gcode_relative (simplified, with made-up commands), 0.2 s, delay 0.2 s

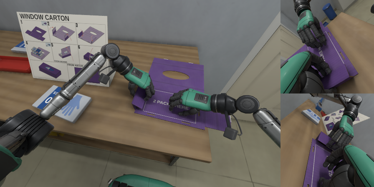R 417 -59 25, 11 37 -92, 24 89 38, 25, tips 15 28 124, 21 67 126, 4 67 125, -12 68 122, -27 70 109. L 451 92 35, -1 -2 -100, 7 100 -2, 34, tips 16 -20 124, 21 -67 125, 4 -70 126, -12 -65 122, -28 -67 109. Base. Head 12 45. Camera 128 17 476, 60 15 -78, 21 -98 -2

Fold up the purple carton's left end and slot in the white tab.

T1 G91 G1 X0.0 Y0.0 Z0.0 A0.0 B0.0 C0.0 S45.4
T2 G91 G1 X-0.1 Y1.4 Z-0.7 A0.4 B-0.2 C-1.0 S15.9
T2 M100 (thumb) 0.0 -3.4 -1.4
T2 M100 (index) -0.5 2.7 -1.0
T2 M100 (middle) -0.1 1.9 -0.3
T2 M100 (little) 0.0 1.5 0.0
